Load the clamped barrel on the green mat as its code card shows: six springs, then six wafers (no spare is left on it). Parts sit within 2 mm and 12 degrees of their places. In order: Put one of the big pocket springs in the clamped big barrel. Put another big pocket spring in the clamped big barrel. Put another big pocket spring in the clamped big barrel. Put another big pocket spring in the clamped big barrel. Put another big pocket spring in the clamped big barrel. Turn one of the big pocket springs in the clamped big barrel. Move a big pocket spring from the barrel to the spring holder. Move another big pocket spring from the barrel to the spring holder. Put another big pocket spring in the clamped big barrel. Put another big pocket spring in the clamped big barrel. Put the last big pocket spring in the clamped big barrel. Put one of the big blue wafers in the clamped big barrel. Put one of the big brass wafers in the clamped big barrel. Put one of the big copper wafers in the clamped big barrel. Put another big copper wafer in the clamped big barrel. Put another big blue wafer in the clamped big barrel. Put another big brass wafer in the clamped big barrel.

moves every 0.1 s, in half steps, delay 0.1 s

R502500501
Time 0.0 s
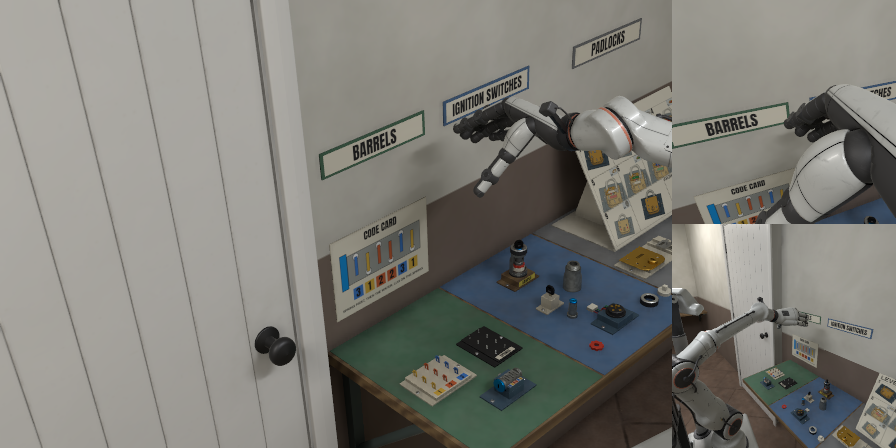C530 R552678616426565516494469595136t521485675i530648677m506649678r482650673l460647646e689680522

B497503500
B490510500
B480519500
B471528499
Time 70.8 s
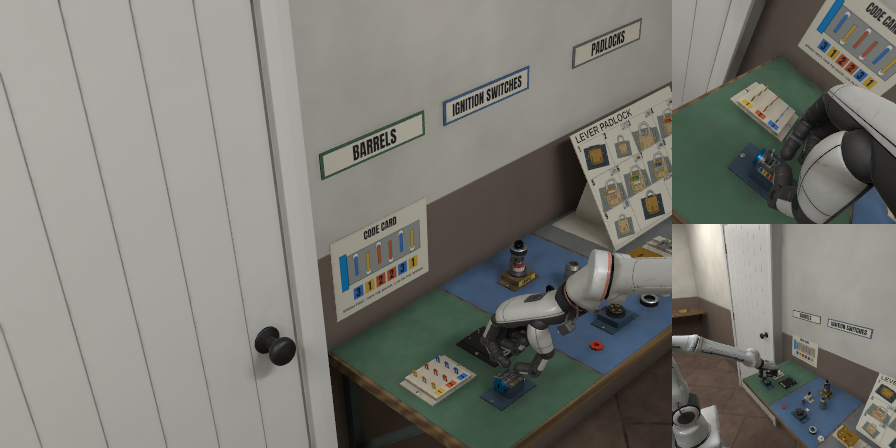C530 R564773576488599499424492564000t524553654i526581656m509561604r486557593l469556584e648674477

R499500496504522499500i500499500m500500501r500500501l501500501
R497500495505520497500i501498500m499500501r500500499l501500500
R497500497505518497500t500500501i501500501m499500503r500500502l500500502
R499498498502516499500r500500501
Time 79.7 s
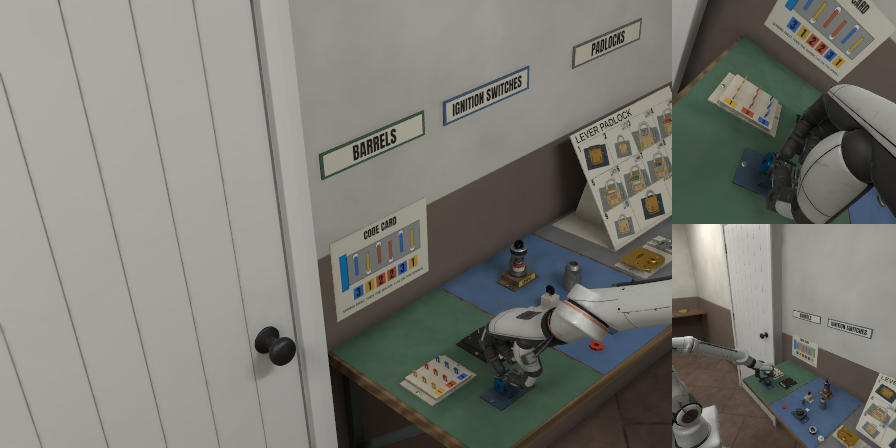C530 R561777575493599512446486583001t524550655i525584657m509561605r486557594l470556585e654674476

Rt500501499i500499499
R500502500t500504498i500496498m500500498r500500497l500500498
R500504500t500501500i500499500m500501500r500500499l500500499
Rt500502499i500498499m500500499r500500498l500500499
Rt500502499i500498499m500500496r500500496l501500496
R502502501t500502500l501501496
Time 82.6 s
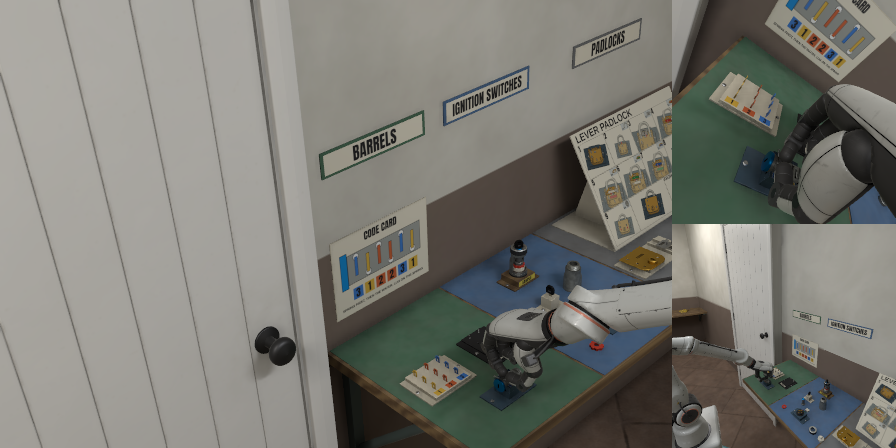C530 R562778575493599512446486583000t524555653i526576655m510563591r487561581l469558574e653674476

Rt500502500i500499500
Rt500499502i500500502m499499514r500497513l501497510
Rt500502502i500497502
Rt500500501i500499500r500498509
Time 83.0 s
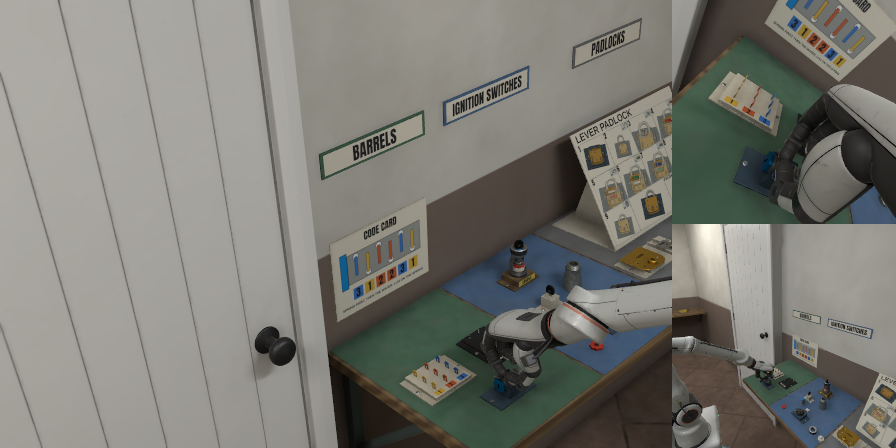C530 R561778575493599512446486583000t524557654i526577656m509562594r486559584l469557577e653674476

Rt501504499i501497498m500501500r500500499l500501500
Rt501504498i501496498m500500495r500500496l501501496
R502498501r500500496
R502496501i500496498m500500495r500500496l501501496
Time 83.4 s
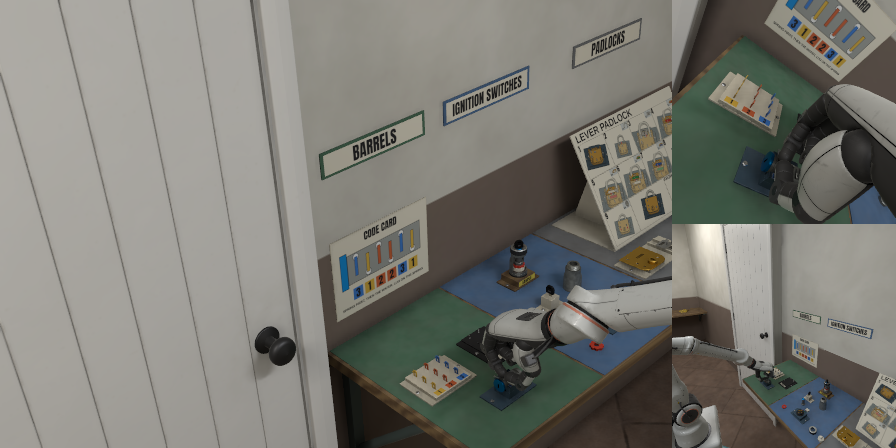C530 R561778575493599512446486583000t524558655i527576657m509562602r486557591l470556582e653674476

R501494502m500500496r500500496l500501497
R503490505m500500496r500501496l500501497
R505486510m500500496r500501496l500501497
R506482514499498502500m500501496r499501497l500501497
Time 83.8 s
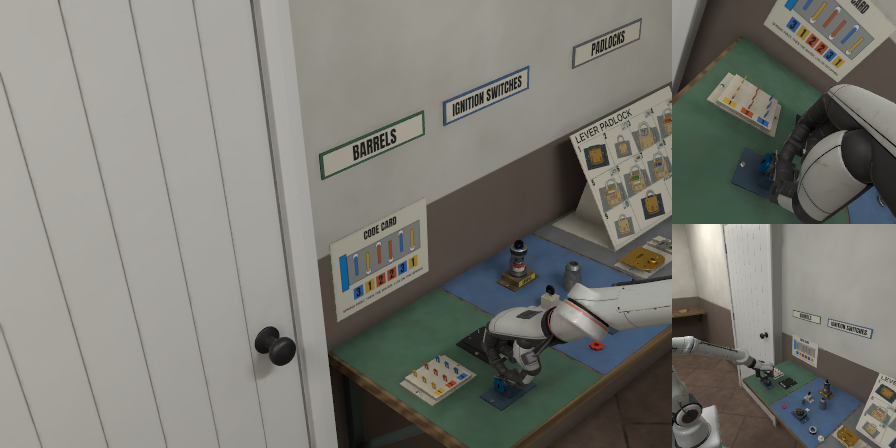C530 R562777575493599512446486583000t525558654i526575656m509562596r486557586l470557578e653674476

R506480516m500501497r499501497
R504484514500500500500m500501498r499502498
R504492507l500500499
hold
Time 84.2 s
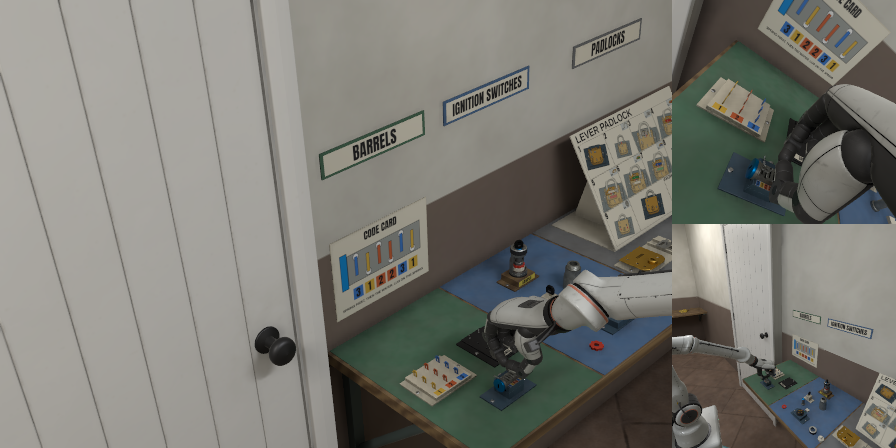C530 R563773578492599512445486582000t525558654i526575656m509563592r486559582l469558575e653674475

R502498501t500502499i500498499m500500501l501500501
Rm500499503r500500502l501499502
Rt500501499i500499499m500500503
R501498498502502501500t499494502i499506502m500500503r501499503l500499502
R502498494502504501500t498481504i497519504m500500503r500499503l501499506
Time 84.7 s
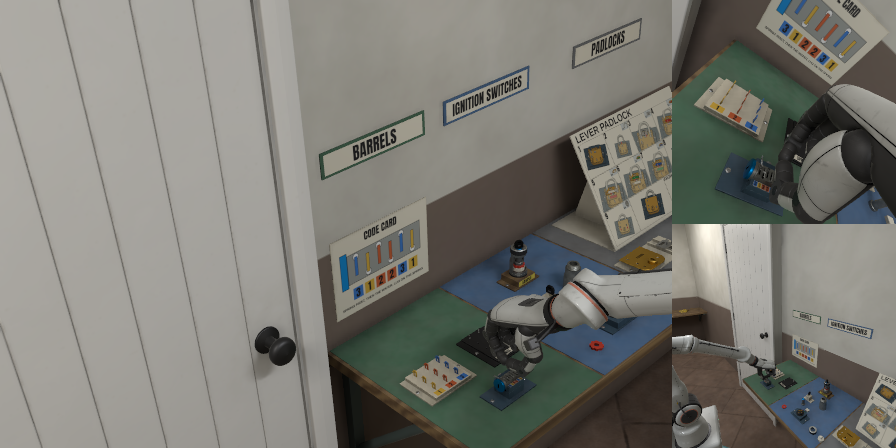C530 R563773579493599512445486583000t524558654i526575657m509562594r486560584l469558576e653674475

R503496490502508501500t497473506i496527505m500497507r501496506l500499505
R501496490504510501500t498478504i497522503m500497507r500497506l500500504
R500496485506514502500m500500508l500500502
R503498482506518502500r500500503l501500502
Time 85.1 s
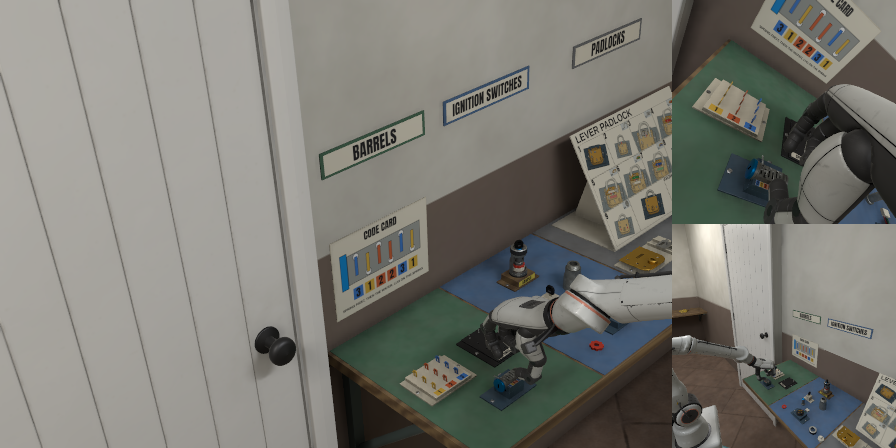C530 R563772577493599515450484585027t521532660i523601662m509560601r487556590l469556581e655675474

R502494480508520502500r500501502
R503494476508524502500l501499502
R502492473509528505500t501500500i500499500r499501501
R502492473511530505500
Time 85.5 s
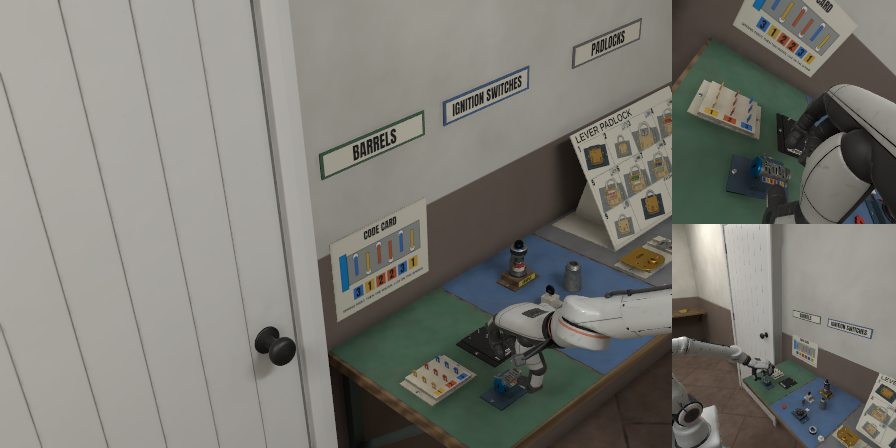C530 R563771572493597522467477592033t521529660i522605662m509562606r486556593l470556584e661676474

R501492475510528503500
R500496479508522500500
R501506482504514499500
R505512483502508501500
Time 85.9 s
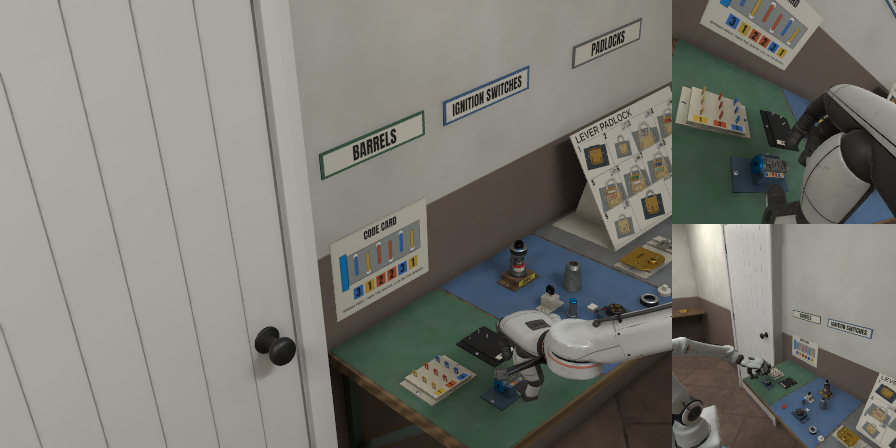C530 R563769568495595530484469594033t522529660i522604662m509562606r486557593l470555585e661675477

R505510489500504500500
hold
hold
hold
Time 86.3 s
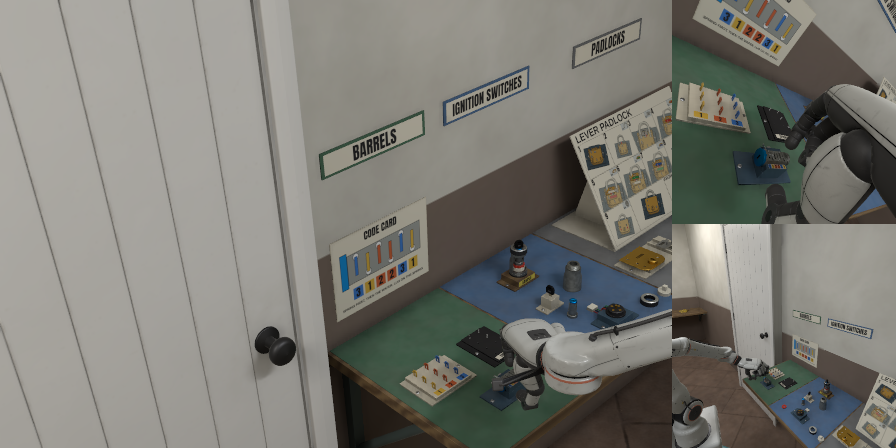C530 R564771565496595532488468594033t522529660i522604662m509562606r486557594l470555585e661675479

hold
R497510503
R493522504
R493528504
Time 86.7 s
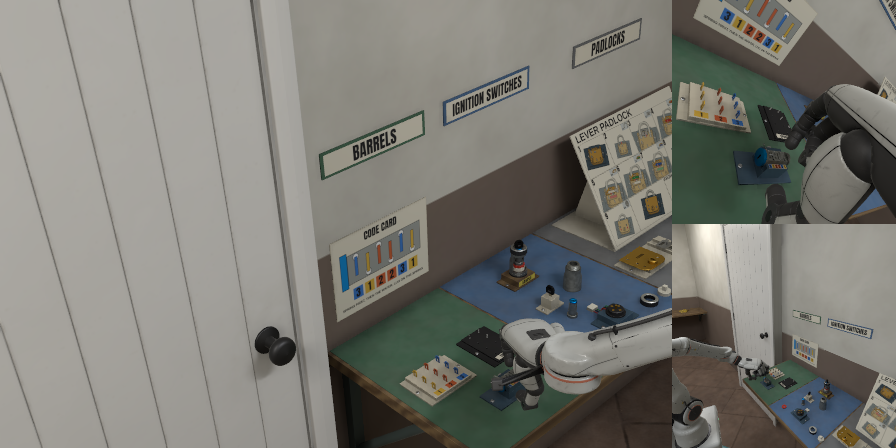C530 R563772566496595531488469594033t522529660i522604662m509562606r486557594l470555585e660675479

R493526502
R498518501
R500512500
R502506501
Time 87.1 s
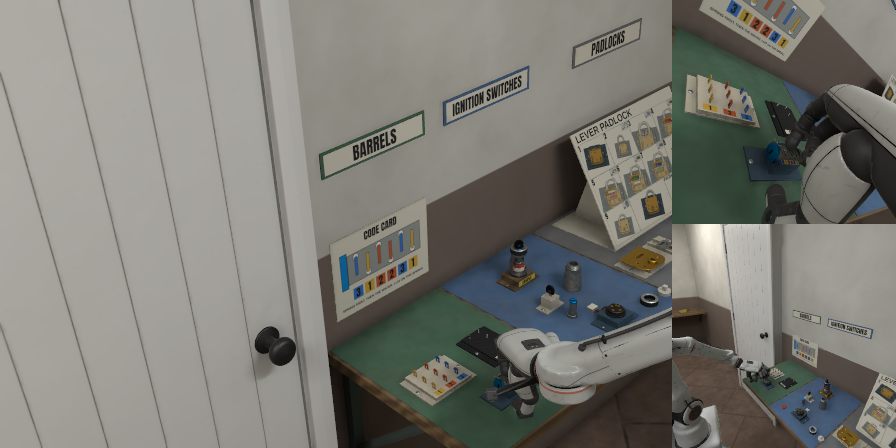C530 R562778566497595531488469594033t522529660i522604662m509562606r486557594l470555585e655674481

R502504501
R502504501
hold
R500500500
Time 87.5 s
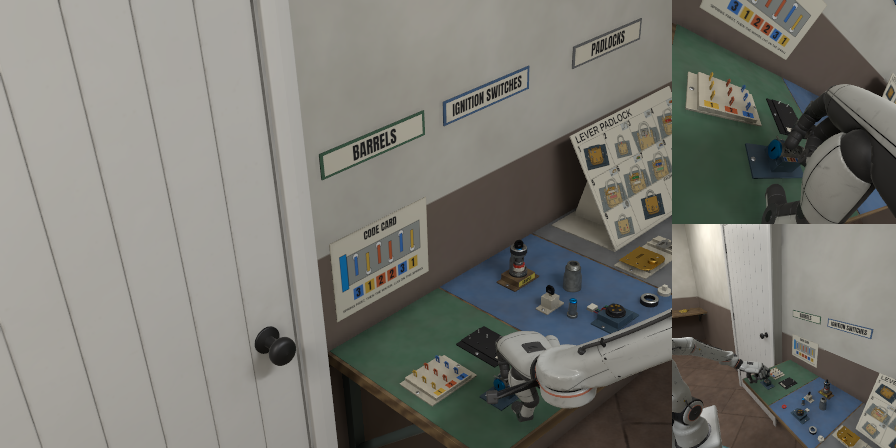C530 R562779566496595531488468594033t522529660i522604662m509562606r486557594l470555585e654674481

hold
hold
R502500501i500501500
hold
hold
hold
R501502502
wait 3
R504500501
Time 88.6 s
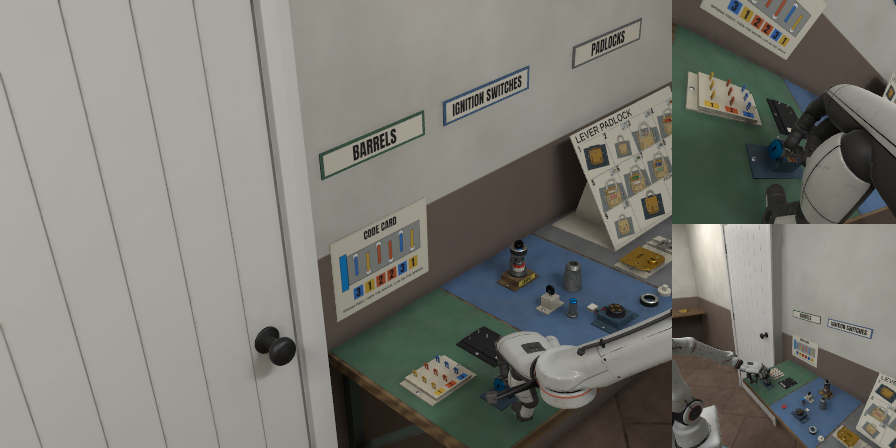C530 R562779567496595532488468594033t522529660i522604661m509562606r486557594l470555585e654674482

R506500502
R505500504
R505500504i500500501
R505500504
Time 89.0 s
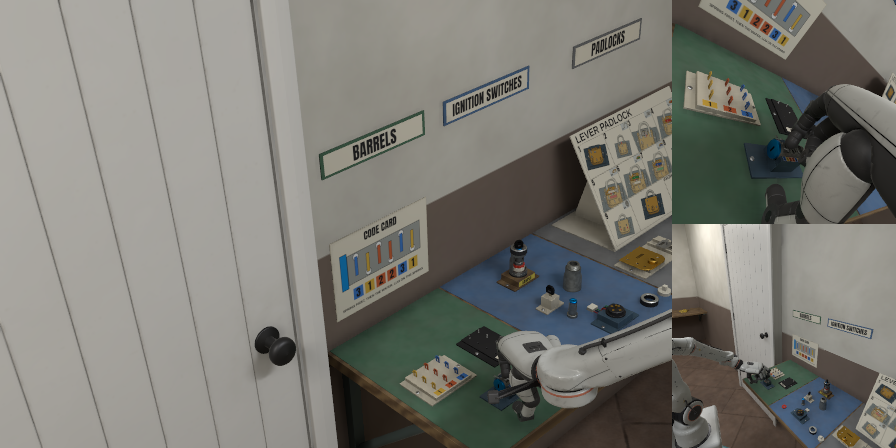C530 R562779567496595531488468594033t522529660i522604661m509562606r486557594l470555585e654674481

R505500504
R503498503
R502494501
R501488504i499500500
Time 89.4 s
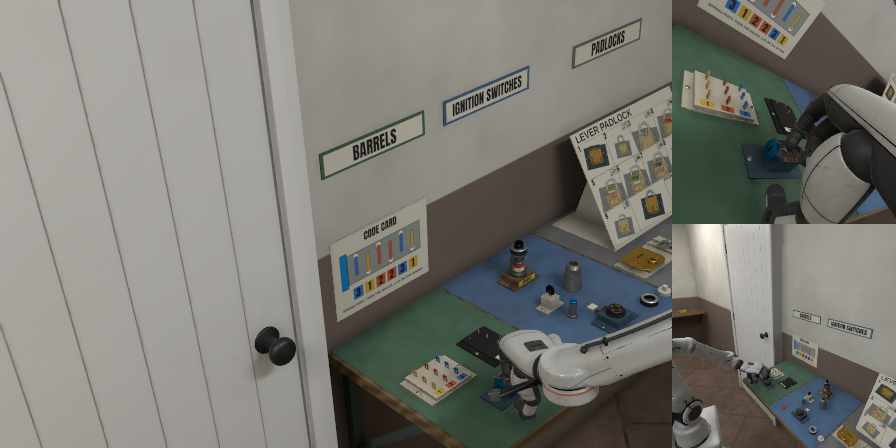C530 R563779568496595531488468594033t522529660i522604662m509562606r486557594l470555585e655674481

R498484508
R497480511
R498478514
R500484508
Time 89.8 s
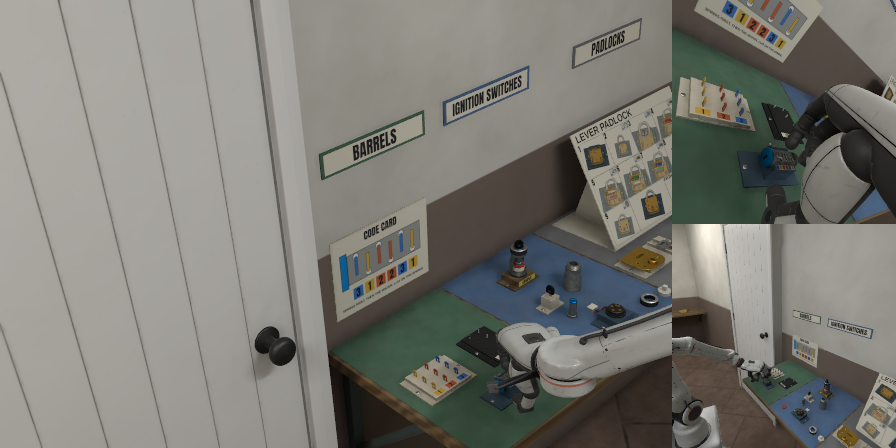C530 R563775569496595531488469594033t522529660i522604662m509562606r486557594l470555585e655674480

hold
hold
hold
R501500502498496499500t501506494i501495494
R500498506494492498500t502511494i502489494
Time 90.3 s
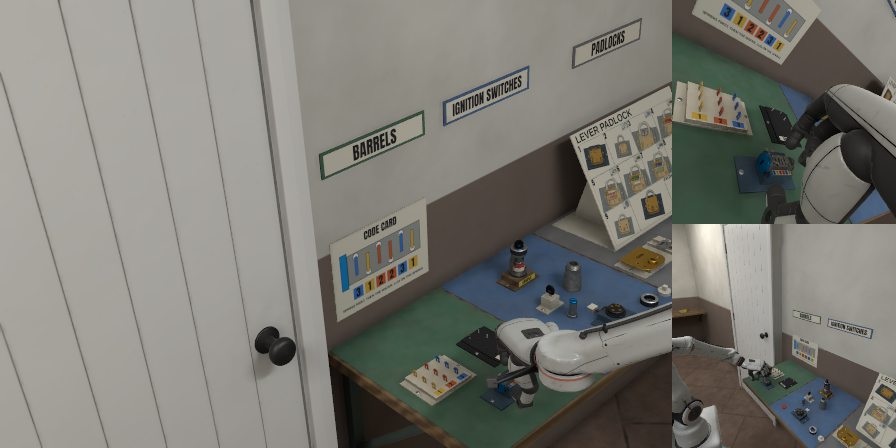C530 R562774570496595531488469594032t522529660i522604662m509562606r486557594l470555585e656674480

R502496507494490498500t502511496i502489496
R502496507494490498500t501507499i501491499
R502496507494490500500i501489500
R500494506496490501500t500502500i501488500
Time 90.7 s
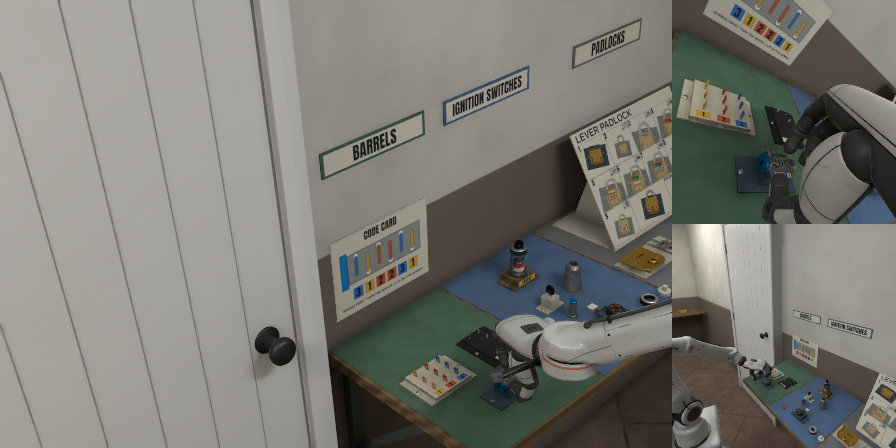C530 R562774571496596527481473594015t524540655i524592656m509562606r486557594l470555585e657674478

R502496507496490499500t500506500i501495500
R500496506494490498500t500509500i501496500
R500496506494490498500t500510500i500498500
R502496507496490499500t500498499i500497499m499500499l500500499
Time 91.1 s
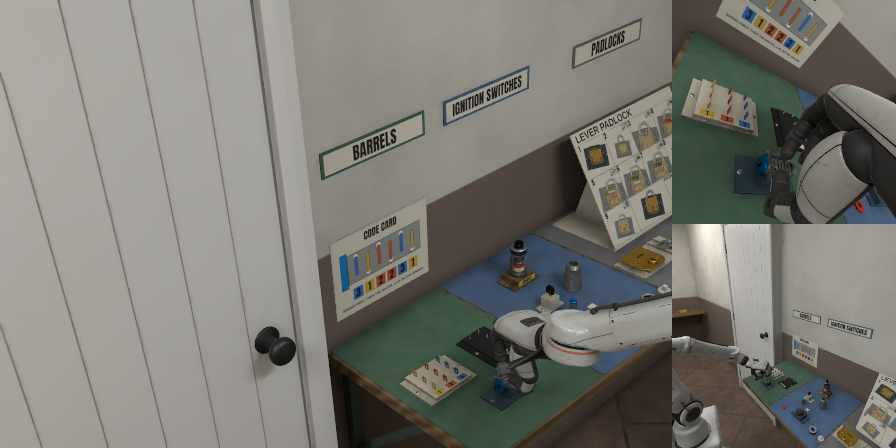C530 R562773572495597522473477594004t524546655i526583657m509562606r486557594l470555585e658675477

R502496507496490499500t500499500i500499500m499500500l501500500
R501496504496492501500t500499500l501500500
R501496504496492501500t500503499i500498499m500500499r500501499l500500499
R503498505496492499500t500503500i500499500m500501500r500501500l500500501
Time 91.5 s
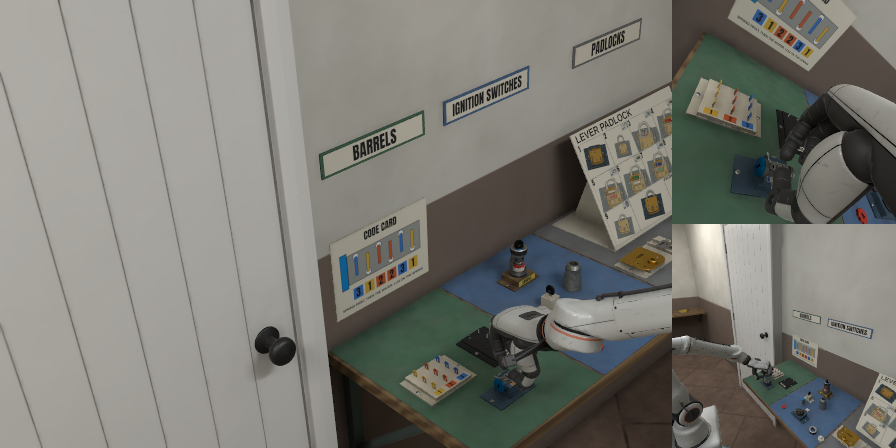C530 R562773573494598518466481592001t524549655i526581657m509561605r486557594l470556584e657675475

R503498505496494499500t500502500i500499500l500500501
R501498504496494499500t500503499i500498499m500500498r500500498l501500498
R501498504496494499500t500501500i499500500m500500501r500499500l501500500
R501500504496494499500t500502499i500498499m500500499r500500499l500500499
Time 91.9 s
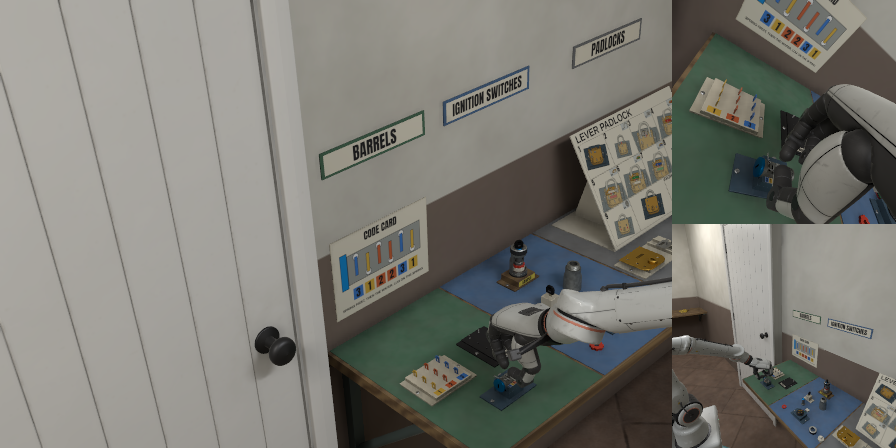C530 R562773574494599515461484591000t525551654i526580656m509562604r486557593l470556584e657675475

R499508502498494499500t500501501i500501501m499500502r500500502l500500501
R498516499r500500501
R499518498
R499514498
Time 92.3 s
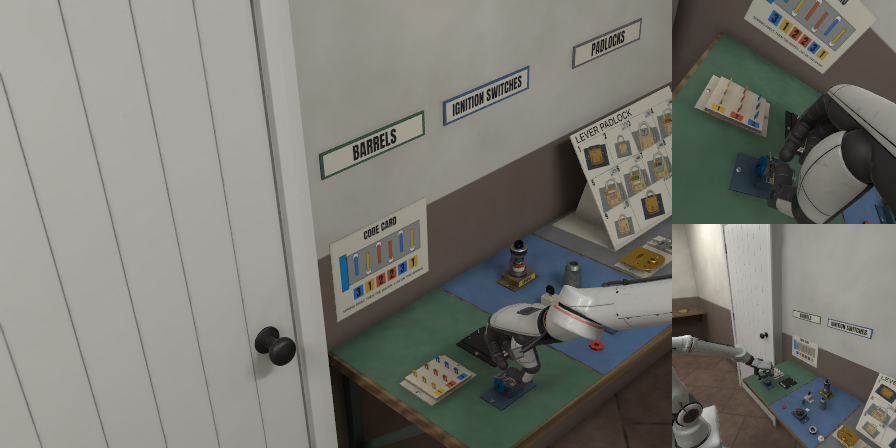C530 R562774575495599513457486589000t525553655i526580657m508561605r486557594l469556584e655674476

R500508500i501500500
hold
hold
hold
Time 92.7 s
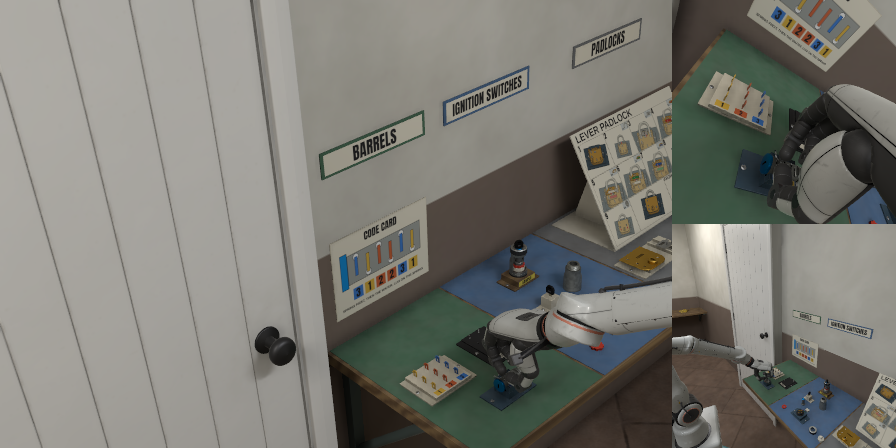C530 R562777574495599513458486589000t525553655i527580657m508562605r486557594l470556584e654674476

R502502501
R502506501i499500500
R502508501m501500500
hold
R502504501
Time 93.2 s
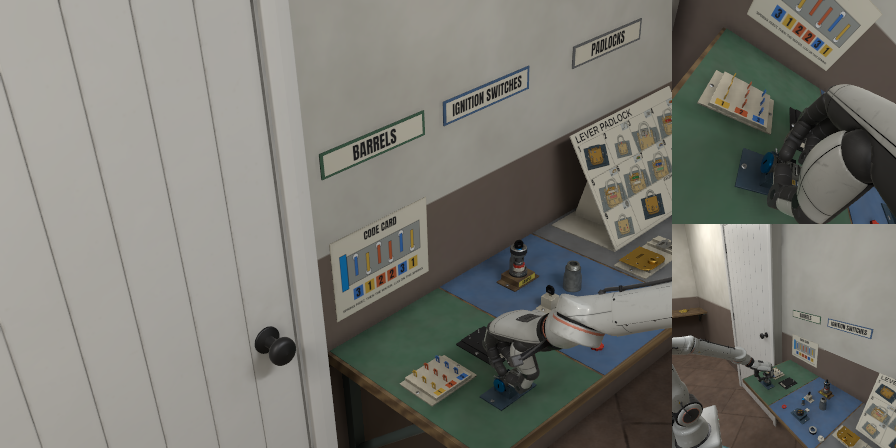C530 R562778574494599514458485589000t525553654i526580657m509562605r486557594l470556584e654674477

Rt500502500i500497500
Rt500504501i500495500
Ri500495500
Ri500496499
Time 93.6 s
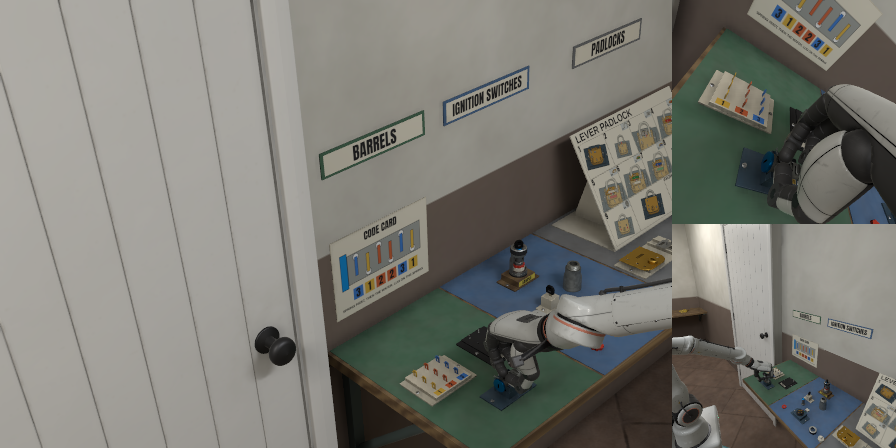C530 R562778574494599514458485589000t525554655i526577657m509561605r486557594l470556584e654674477

Rt499504500
Ri500498500
Rt500505500
Rt500500499i500499499
